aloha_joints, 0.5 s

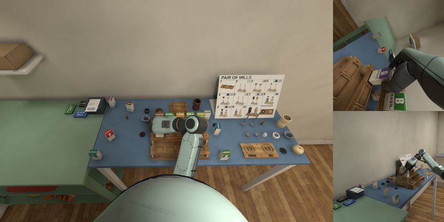R joints 13 6 123 55 -103 -89, 527 78 174, 49 18 -85, -7 98 16, 25, tips 20 26 148, 20 85 150, 8 54 76, -13 52 67. Torso joints 722. Base. Head 5 50. Camera 107 6 837, 64 5 -77, 8 -100 0
[0.229, 0.105, 2.142, 0.955, -1.803, -1.557, 0.22, 0.020, 0.026, 0.148, 0.020, 0.085, 0.150, 0.008, 0.054, 0.076, -0.013, 0.052, 0.067, 0.722, 0.000, 0.000, 0.000, 0.080, 0.879]

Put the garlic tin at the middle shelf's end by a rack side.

[0.226, 0.087, 2.124, 0.943, -1.780, -1.588, 0.08, 0.021, 0.040, 0.146, 0.022, 0.071, 0.147, 0.008, 0.055, 0.075, -0.013, 0.052, 0.067, 0.722, 0.000, 0.000, 0.000, 0.080, 0.879]
